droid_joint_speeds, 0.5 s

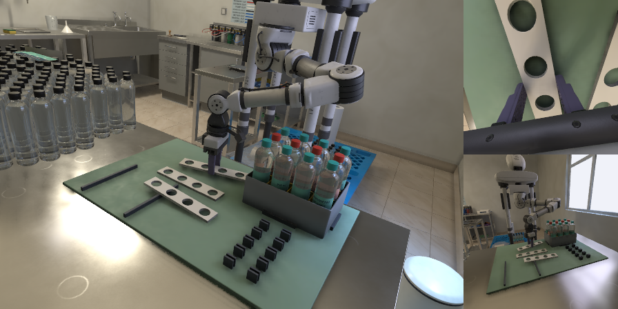R joints -67 90 112 135 -74 -75 3, 560 6 32, 0 0 -100, 96 29 0, 45. Torso joints 670. Base. Camera 1297 517 513, -77 -47 -43, -56 82 11

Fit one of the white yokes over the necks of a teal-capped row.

[-0.20, 0.26, -0.51, 0.13, -0.53, -0.17, 0.15, 0.68, 0.003, 0.000, 0.000, 0.000]
